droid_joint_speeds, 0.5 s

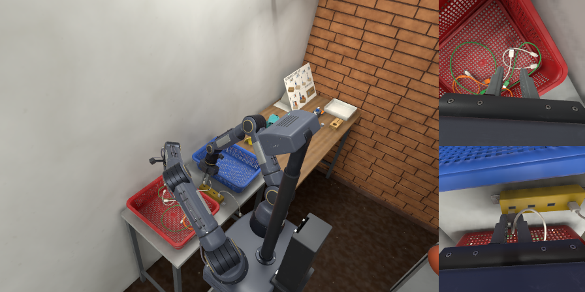R joints 5 47 -5 93 1 39 -99, 508 -194 878, 1 29 -96, -100 0 -1, 14. L joints -20 61 9 62 -39 69 -88, 596 13 979, 11 14 -98, 77 -64 0, 27. Torso joints 573. Base. Camera -246 674 2157, 46 -60 -66, -76 -65 6

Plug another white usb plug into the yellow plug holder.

[0.02, 0.06, 0.01, -0.02, 0.00, -0.02, -0.01, 1.00, 0.11, 0.29, -0.08, 0.02, -0.08, -0.34, 0.06, 0.75, 0.000, 0.000, 0.000, 0.000]
